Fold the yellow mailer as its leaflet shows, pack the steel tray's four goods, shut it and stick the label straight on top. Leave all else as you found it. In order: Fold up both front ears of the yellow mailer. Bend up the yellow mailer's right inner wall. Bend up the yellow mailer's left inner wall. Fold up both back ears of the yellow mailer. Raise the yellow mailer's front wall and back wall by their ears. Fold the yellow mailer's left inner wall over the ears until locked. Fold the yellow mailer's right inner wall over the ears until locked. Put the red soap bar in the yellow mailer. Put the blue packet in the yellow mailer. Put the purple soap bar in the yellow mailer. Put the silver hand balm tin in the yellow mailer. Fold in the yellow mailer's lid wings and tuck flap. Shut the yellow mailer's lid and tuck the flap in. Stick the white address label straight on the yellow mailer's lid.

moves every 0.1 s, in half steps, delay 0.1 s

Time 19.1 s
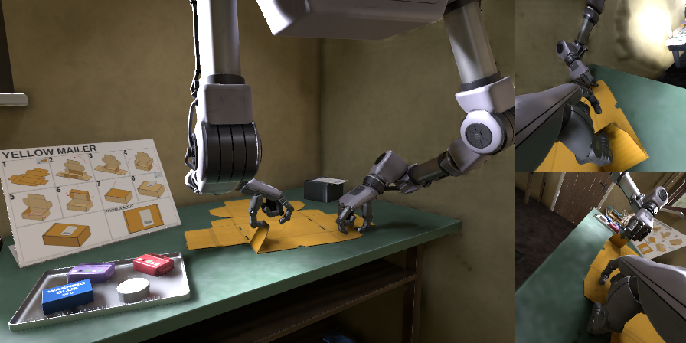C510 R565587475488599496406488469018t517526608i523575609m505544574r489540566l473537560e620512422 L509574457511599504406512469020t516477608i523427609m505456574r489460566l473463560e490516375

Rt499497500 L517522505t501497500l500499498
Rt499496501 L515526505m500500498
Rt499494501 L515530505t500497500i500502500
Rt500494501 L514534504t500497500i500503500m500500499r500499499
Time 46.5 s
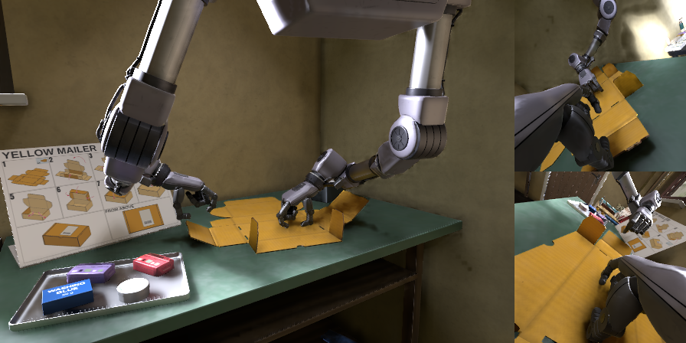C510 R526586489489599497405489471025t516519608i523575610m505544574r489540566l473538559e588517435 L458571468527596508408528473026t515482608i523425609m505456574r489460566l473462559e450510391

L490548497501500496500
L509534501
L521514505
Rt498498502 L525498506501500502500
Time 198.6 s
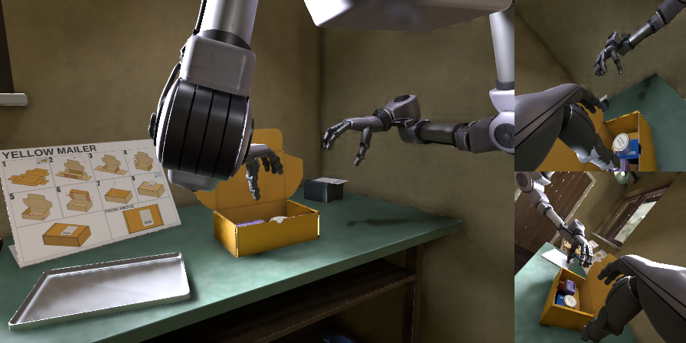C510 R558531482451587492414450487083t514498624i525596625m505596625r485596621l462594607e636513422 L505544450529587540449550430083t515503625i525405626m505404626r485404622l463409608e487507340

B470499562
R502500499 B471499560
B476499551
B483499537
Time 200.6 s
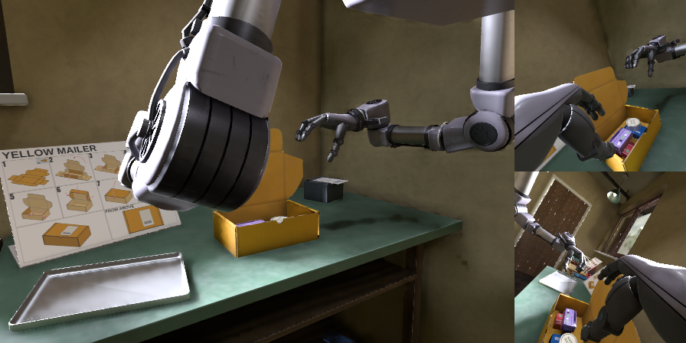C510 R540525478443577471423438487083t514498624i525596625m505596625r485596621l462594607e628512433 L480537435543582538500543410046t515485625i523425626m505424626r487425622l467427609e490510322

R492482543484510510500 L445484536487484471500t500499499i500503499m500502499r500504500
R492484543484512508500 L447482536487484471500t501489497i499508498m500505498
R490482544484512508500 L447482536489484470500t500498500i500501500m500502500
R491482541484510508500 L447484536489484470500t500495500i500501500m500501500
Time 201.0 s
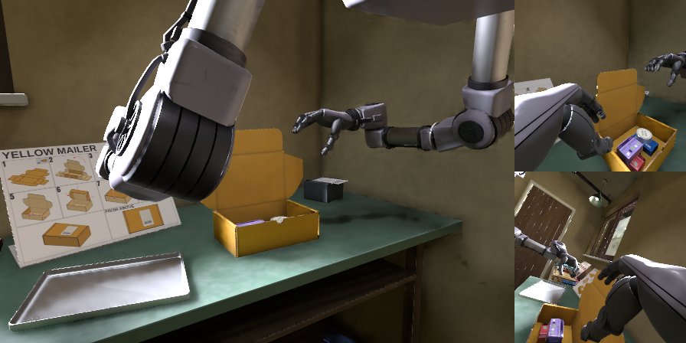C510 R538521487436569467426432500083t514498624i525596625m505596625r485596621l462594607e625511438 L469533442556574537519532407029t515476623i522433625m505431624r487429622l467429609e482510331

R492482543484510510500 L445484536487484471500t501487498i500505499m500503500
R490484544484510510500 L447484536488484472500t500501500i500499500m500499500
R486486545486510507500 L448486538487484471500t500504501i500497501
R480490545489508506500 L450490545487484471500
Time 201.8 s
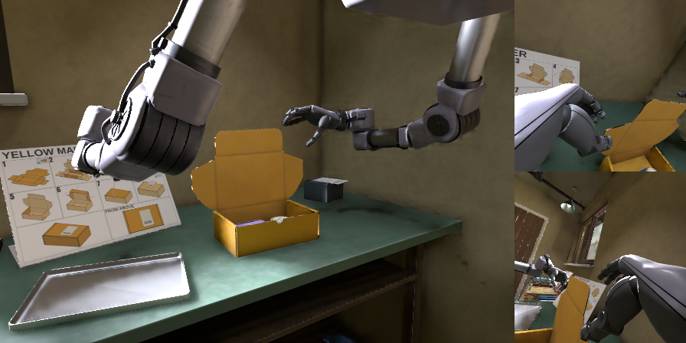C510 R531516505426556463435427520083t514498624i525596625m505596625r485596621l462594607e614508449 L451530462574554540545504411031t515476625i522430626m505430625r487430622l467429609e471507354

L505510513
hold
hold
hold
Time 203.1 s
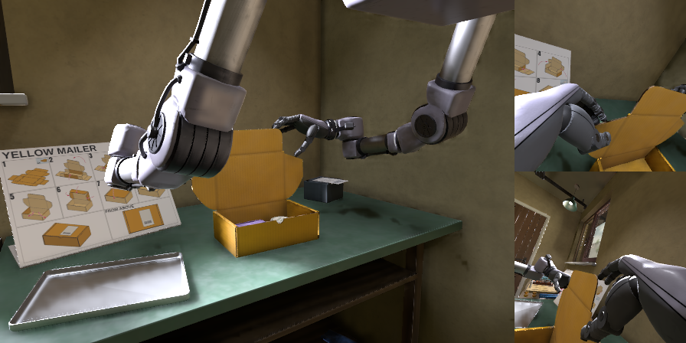C510 R521524502426557463435427519083t514498624i525596625m505596625r485596621l462594607e605509447 L461538470574554540545505411019t515469624i522437625m505434626r488435622l468435609e480511362

hold
L500500500500500500500
Lt500498500i500501500m500502500r500502500l500502500
Lt500494500i500505500m500505500r500505500l501505500
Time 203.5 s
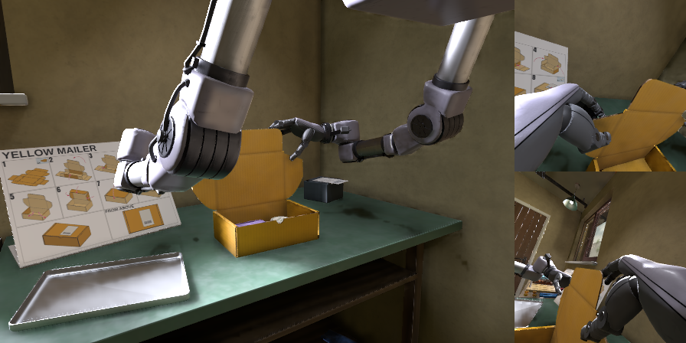C510 R519525500426557463435427519083t514498624i525596625m505596625r485596621l462594607e603510446 L463540471573554541546506411019t515470625i522436625m505436625r488436622l468435609e482511363

Lm500505500r500505500l501505500
Lt500495500i499505500m500505500r500505500l501505500
Lt500495500i499506500m500505500r500505500l501505500
Lt500495500i499506500m500505500r500505500l501505500
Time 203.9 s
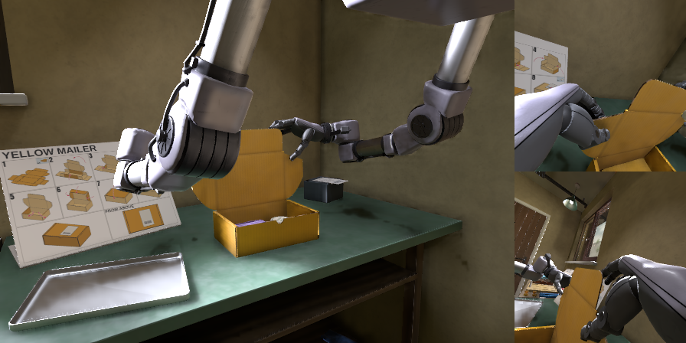C510 R519525500426557463435427519083t514498624i525596625m505596625r485596621l462594607e603510446 L463540471573554541546505411009t515465625i522441626m505441625r488441622l469441609e481511363

Lt500495500i499506500m500505500r500506500l501506500
Lm500503500r500505500
Lt501488495i499507497m500502498r500505500l501504500
Lt503477489i499512494m500504497
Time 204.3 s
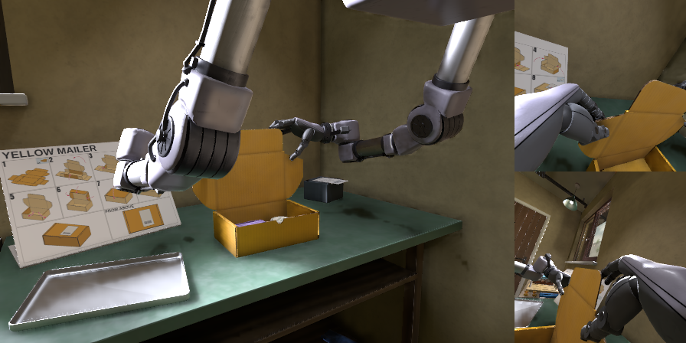C510 R518525500426557463435427519083t514498624i525596625m505596625r485596621l462594607e603510446 L463540471573554541546505411000t515461625i521446626m505446626r489447622l471447610e481511363

Lt504469484i499516492m500507496r500505498
L500500500t504471485r501507497
Ll500503499
Li499517492
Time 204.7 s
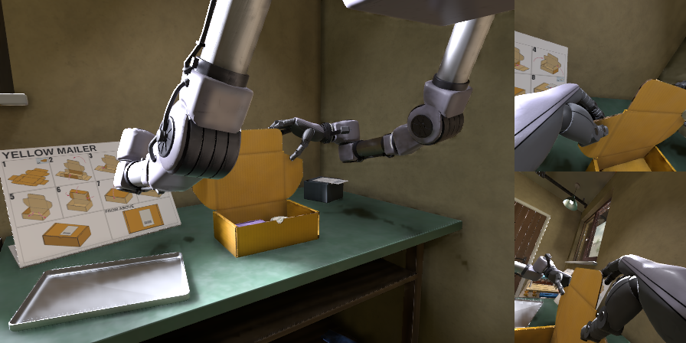C510 R519525500426557463435427519083t514498624i525596625m505596625r485596621l462594607e603510446 L463540471573554541546506411000t515459624i521446625m505447625r489448623l471449610e482511363

Rt501502500i500498500m500498500r500498500l500499500
R501500496508496504500t501504501i500497501m500499500 L500502500
R502500493517490507500t501510501i500494501m500497500
R501500491522486509500t500501500i500499500m500499500 L499506498501500502500
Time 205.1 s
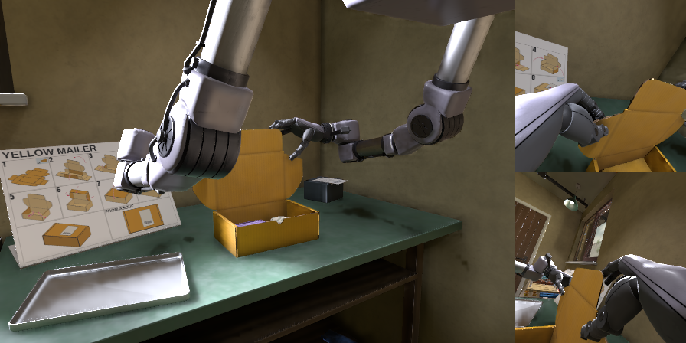C510 R519525500426557464435426517080t515499625i525594625m505595625r485595621l463590608e603510446 L463540471573554541546506411000t515459624i521446625m505447625r489449622l471450609e482511363

R502500489527484510500t500498499 L501508496503500501500
R504502486529484511500i500502499 L501508496
R504502486529484511500t500497500i500502500m500501500r500501500l499504498
R504502486531484510500i500502500
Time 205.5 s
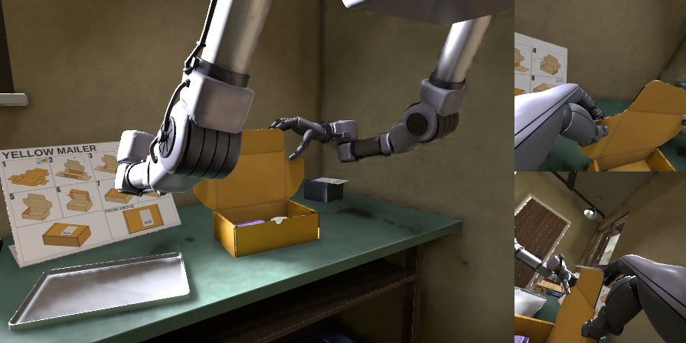C510 R519525498426558467440420495078t516501624i525593625m505594625r485594621l463589609e601508449 L464540470573554542545508411000t516459624i521447625m505448624r489449622l471450609e482511363

R504504486533486509500t499498500
R503506484532488508500t497498500 Li499515494m500505498l499501500
R500510483534490507500t496496499i500503500m500502500r500502500l499506498
R500514483536494506500t495496499 Ll499502499
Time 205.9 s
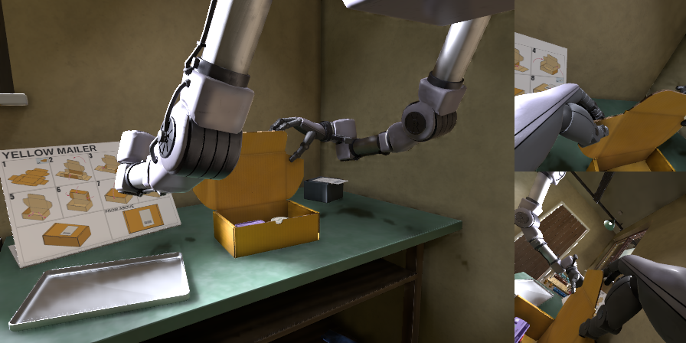C510 R520526496425560473447420471080t518500625i525595625m505595625r485595621l463590609e601508449 L464540470573554542545508411000t516460624i521447625m505448624r489449622l471450609e482511363

R500518483538496506500t494495499i500502500m500502500 L500508500
R501520485536498500500t494492499i500503500m500504500r500503500l499504498
R502522489536500494500t493493499i500501500m500502500r500501500l500502499 Lt503471486i499515492r501507497l499501500
R504520492536504489500t493490497i500502500m500504500r500504500l499504498
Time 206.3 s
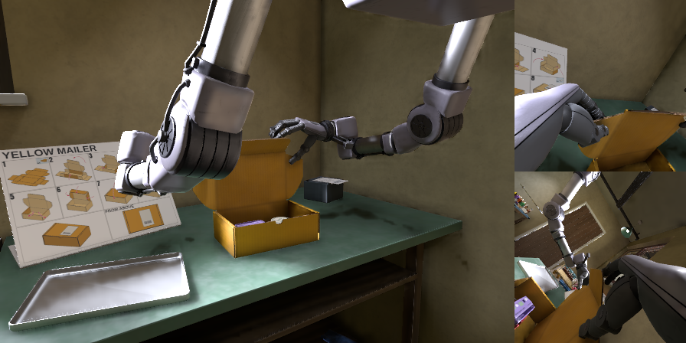C510 R520529493423563487450429450086t518498625i525600625m505597625r485597621l462595607e604510446 L463540471573554542545508411000t516459624i521447626m505447625r489449622l471450609e482511363

R504520494534508484500t493491497l499504498
R504520494532512482500t494491497i500499501
R503520497530514483500 Ll499501500
R499520498529516481500t497497499i500495502 Ll499501500
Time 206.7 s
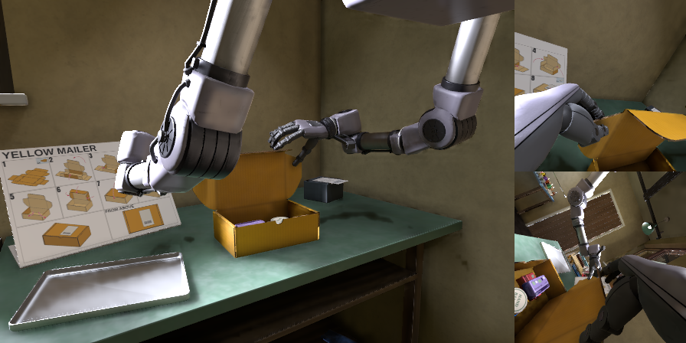C510 R521532492430571507441448439096t513490623i526605624m505601625r484601621l462596606e608512441 L463540471573554542545508411000t516459624i521446625m505447625r489449622l471450609e482511363

R498518501528518484500t499499500
R498514501523516488500t501500500i499494502
R498512501518514490500t501502501i499494502
R499508503510510492500t503503501i500495501m500499500
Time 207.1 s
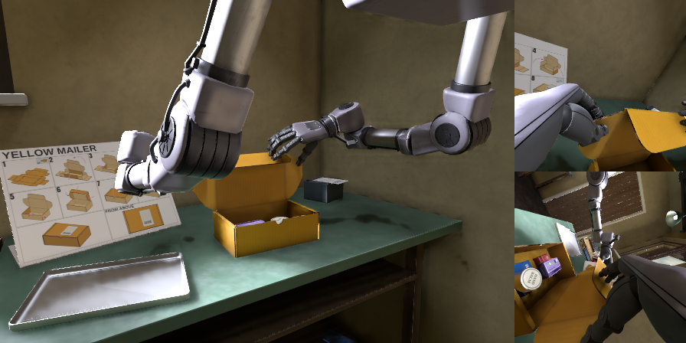C510 R521536493440575528429467438096t511487622i526604625m505601625r484601621l461597606e612514434 L463540471573554542545508411000t516458624i521446625m505447625r489450622l471451609e482511363

Rt503516504i499490502m500495500 Lt502473487i499518492m500506497r501507496l500501500
Rt503527505i499485503m500492501
Ri499488502
Rt501491498i501510497m500504500
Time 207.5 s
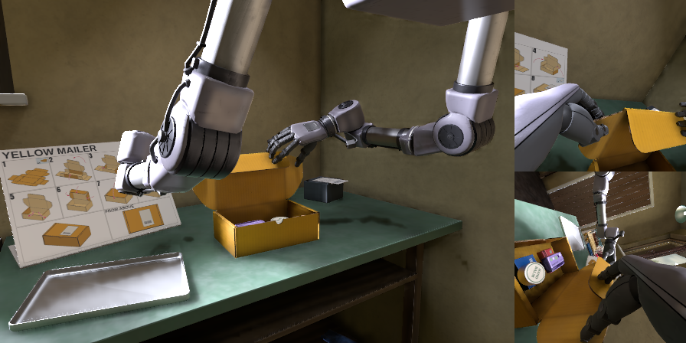C510 R521536493444575534426472439079t514502626i525594627m505597625r484601621l461597606e612515433 L463540471573554542546508411000t516458624i521445625m505447625r489450622l472451609e482511363

Ri501513496m500507499
R500500500t500481496i502517495m500508499r500502500l499503499
R500488500493496505500i501512496
R502474499486490509500i501509496
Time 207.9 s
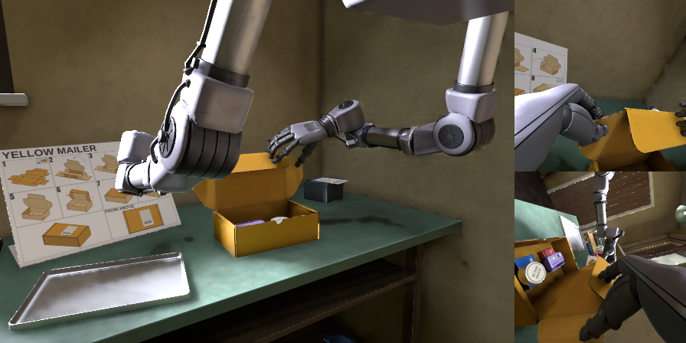C510 R522536494444575534426472439091t515495625i525600626m505601625r484602621l461598606e612515433 L463540471573554542546508411000t516458624i521445625m505447625r489450622l472452609e482511363

R503460501479484512500t500498500
R504450501473480514500i500502498
R507446508476476511500i500502498
R507446514482472509500i500499500
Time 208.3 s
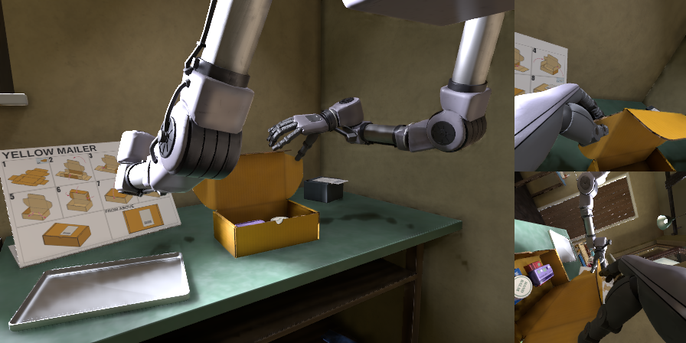C510 R522528493434574516436457437096t515491624i526605624m505603625r484603621l461600604e611512440 L463540471573554542546508411000t516459624i521446625m505447625r489450622l472452609e482511363

R503464520490468501500i500499500
R501488521498466494500i500499500
R498500518504470492500
R498502513504476494500
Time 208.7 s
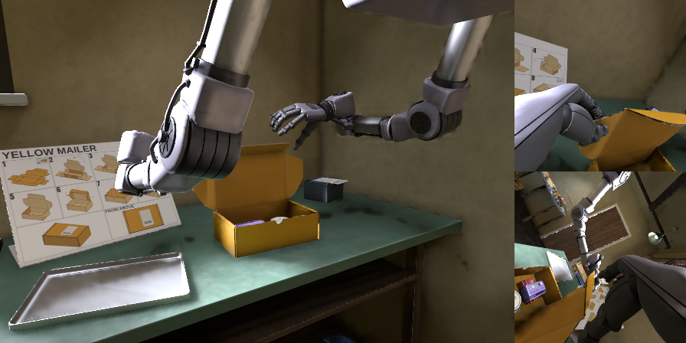C510 R523521496432573494452450428096t515491624i525600626m505603625r484603621l461600604e604506453 L463540471573554542546508411000t516459624i521446625m505447625r489450622l472452609e482511363

R500502506503484497500
R501502502
hold
hold
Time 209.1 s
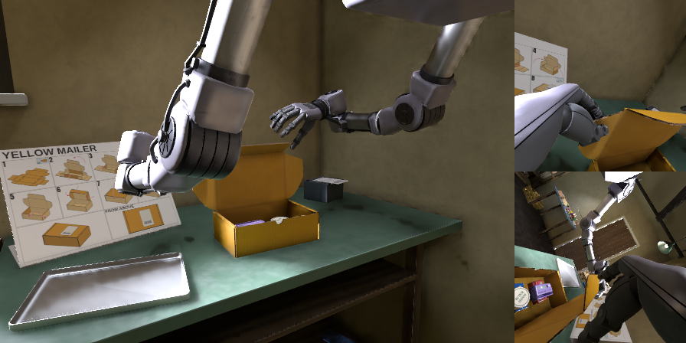C510 R522521498435575488461453421095t515491624i525598627m505603625r484603621l461600604e599502459 L463540471573554542546508411000t516459624i521446625m505447625r489450622l472452609e482511363

hold
R502524493503500497500
R504548488507500495500 Lt501473487
R506558487509500495500
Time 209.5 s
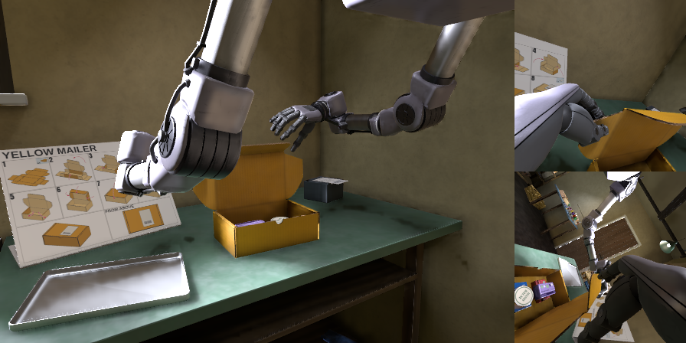C510 R523524497436576489460455420095t515491624i525598627m505603625r484603621l461600604e599503458 L463540471573554542545508411000t516459624i521446625m505447625r489450622l472452609e482511363

R505554490509504495500t500503501m500498500r500498500l500501499
R505542490506510494500i500500499m500497500r500497500l500499501
R506528487504516494500t500510502r500495500l501496502
R507518485500524494500t501522503i500494501m500495500
